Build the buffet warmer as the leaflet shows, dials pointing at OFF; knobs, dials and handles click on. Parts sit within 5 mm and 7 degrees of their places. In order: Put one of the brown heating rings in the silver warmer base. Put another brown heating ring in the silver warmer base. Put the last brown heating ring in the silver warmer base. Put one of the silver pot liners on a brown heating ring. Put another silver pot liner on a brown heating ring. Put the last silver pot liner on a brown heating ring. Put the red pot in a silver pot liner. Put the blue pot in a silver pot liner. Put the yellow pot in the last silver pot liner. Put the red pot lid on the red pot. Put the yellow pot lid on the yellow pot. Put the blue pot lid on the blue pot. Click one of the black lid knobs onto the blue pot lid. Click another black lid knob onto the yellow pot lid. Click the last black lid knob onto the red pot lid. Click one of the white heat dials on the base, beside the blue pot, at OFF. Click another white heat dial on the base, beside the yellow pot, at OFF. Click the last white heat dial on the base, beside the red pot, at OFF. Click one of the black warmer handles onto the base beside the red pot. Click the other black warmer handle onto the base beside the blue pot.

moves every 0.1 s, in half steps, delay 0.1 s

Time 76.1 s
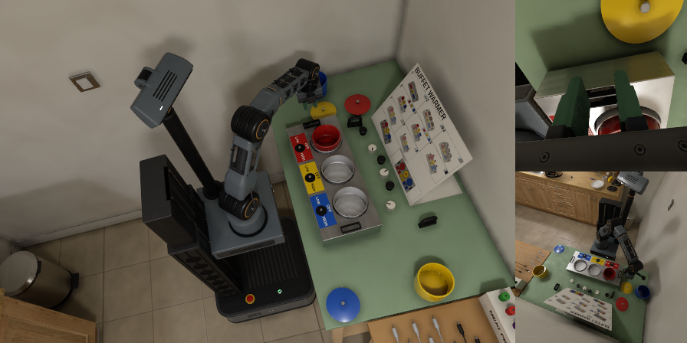C559 R497814504500600500597500524028e451747435

R495528614502450500500
R497530607500454500500
R498526587500462500500
R499520563502472500500
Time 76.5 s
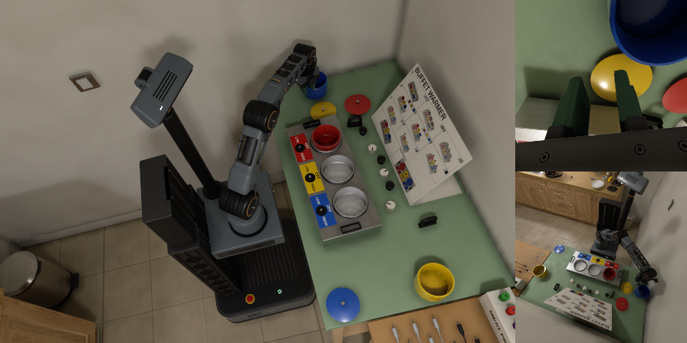C559 R496820528500600499582500558028e456764454

R500510532502486500500
R499504510
hold
hold
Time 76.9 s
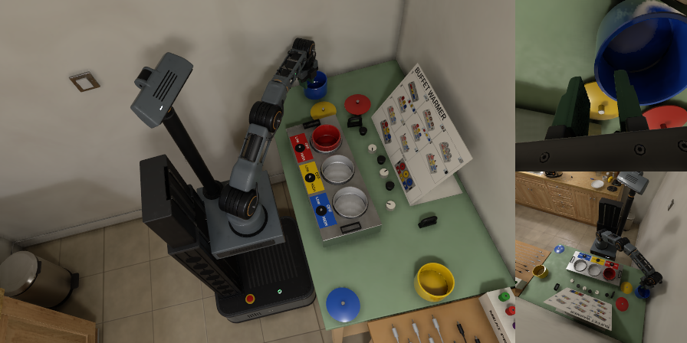C559 R495822537500600500574500568028e458775461

R500512500
R500524498500500502500
R498528498
R500526498500500500490
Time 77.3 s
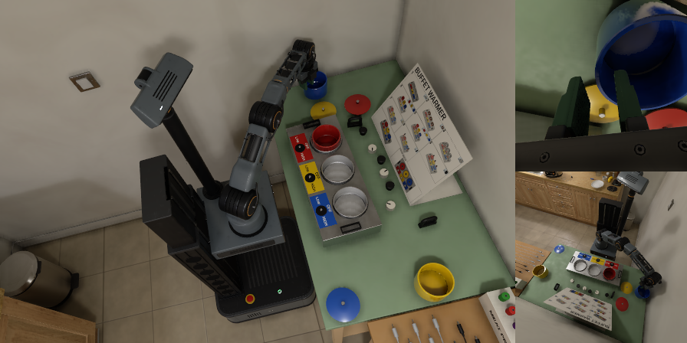C559 R495825537500600500574500568028e458775461

R500524500
R500524500
hold
R500504500
